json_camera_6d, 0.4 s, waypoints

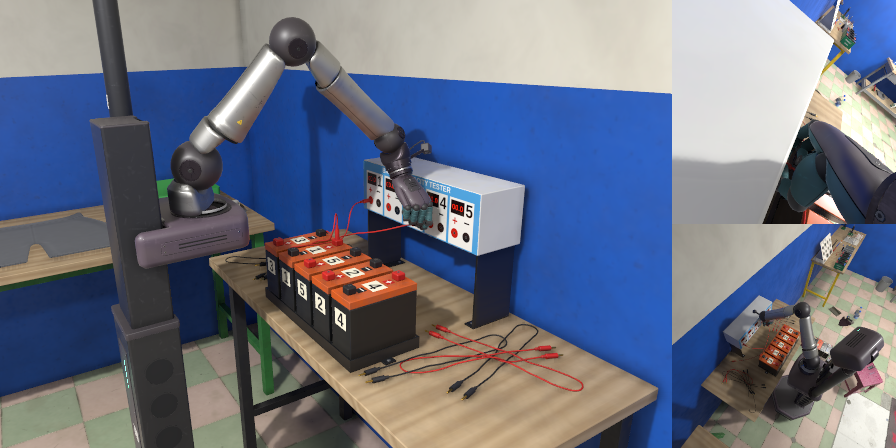R 204 9 1387, -1 87 49, 52 42 -74, 0, tips 18 36 107, 19 55 109, 7 45 63, -10 43 56, -22 42 51. Base. Camera 1502, -2 -95 -32
{"arm": {"position": [0.204, 0.009, 1.387], "rotation": [0.853, -0.249, 0.459, 0.522, 0.422, -0.742], "gripper": 0.000, "thumb": [0.018, 0.036, 0.107], "index": [0.019, 0.055, 0.109], "middle": [0.007, 0.045, 0.063], "ring": [-0.010, 0.043, 0.056], "little": [-0.022, 0.042, 0.051]}, "base": [0.000, 0.000, 0.000]}

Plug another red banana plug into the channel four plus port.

{"arm": {"position": [0.208, 0.008, 1.388], "rotation": [0.853, -0.251, 0.458, 0.522, 0.421, -0.742], "gripper": 0.000, "thumb": [0.023, 0.061, 0.088], "index": [0.025, 0.031, 0.087], "middle": [0.007, 0.045, 0.063], "ring": [-0.010, 0.044, 0.055], "little": [-0.021, 0.041, 0.052]}, "base": [0.000, 0.000, 0.000]}
